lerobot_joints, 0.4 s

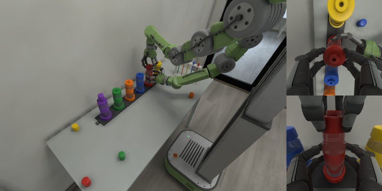R joints -36 3 3 56 60 43 19, 588 -11 849, 98 0 -20, 1 -100 2, 49, tips 19 -33 146, 18 33 146, -18 32 146, -18 -34 146. L joints -22 43 -7 63 137 123 164, 592 -9 928, 0 0 -100, -100 -8 0, 42, tips 18 29 146, 18 -29 146, -18 -27 146, -18 26 146. Torso joints 818. Base. Camera 37 751 1507, 45 -57 -69, -77 -64 2
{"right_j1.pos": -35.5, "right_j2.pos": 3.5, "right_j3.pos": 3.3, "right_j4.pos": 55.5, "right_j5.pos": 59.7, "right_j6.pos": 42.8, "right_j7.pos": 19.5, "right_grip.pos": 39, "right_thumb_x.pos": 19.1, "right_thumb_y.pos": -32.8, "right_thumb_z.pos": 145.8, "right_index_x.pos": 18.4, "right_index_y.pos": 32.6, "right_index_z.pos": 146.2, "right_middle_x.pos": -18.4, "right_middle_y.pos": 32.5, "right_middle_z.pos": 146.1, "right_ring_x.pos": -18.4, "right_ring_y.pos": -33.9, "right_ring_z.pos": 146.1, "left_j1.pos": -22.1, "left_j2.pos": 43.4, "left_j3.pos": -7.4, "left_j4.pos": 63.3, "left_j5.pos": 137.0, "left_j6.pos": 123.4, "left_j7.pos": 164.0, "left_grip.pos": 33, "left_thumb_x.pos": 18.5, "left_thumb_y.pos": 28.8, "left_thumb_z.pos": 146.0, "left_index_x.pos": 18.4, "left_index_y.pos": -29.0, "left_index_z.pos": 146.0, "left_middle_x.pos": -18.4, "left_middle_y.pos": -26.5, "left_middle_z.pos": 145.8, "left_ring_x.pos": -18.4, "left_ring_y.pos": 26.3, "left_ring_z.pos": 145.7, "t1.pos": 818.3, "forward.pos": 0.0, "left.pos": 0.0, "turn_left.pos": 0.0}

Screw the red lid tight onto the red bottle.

{"right_j1.pos": -35.5, "right_j2.pos": 3.4, "right_j3.pos": 3.3, "right_j4.pos": 55.5, "right_j5.pos": 59.7, "right_j6.pos": 42.8, "right_j7.pos": 19.5, "right_grip.pos": 27, "right_thumb_x.pos": 18.9, "right_thumb_y.pos": -5.2, "right_thumb_z.pos": 136.4, "right_index_x.pos": 18.4, "right_index_y.pos": -6.6, "right_index_z.pos": 130.4, "right_middle_x.pos": -18.4, "right_middle_y.pos": -7.3, "right_middle_z.pos": 130.2, "right_ring_x.pos": -18.4, "right_ring_y.pos": 5.9, "right_ring_z.pos": 130.6, "left_j1.pos": -22.0, "left_j2.pos": 43.8, "left_j3.pos": -8.3, "left_j4.pos": 60.9, "left_j5.pos": 139.5, "left_j6.pos": 119.1, "left_j7.pos": 160.5, "left_grip.pos": 21, "left_thumb_x.pos": 17.4, "left_thumb_y.pos": 0.6, "left_thumb_z.pos": 134.9, "left_index_x.pos": 20.4, "left_index_y.pos": 10.9, "left_index_z.pos": 127.1, "left_middle_x.pos": -16.4, "left_middle_y.pos": 8.6, "left_middle_z.pos": 131.6, "left_ring_x.pos": -16.4, "left_ring_y.pos": -7.7, "left_ring_z.pos": 132.7, "t1.pos": 818.4, "forward.pos": 0.0, "left.pos": 0.1, "turn_left.pos": 0.0}
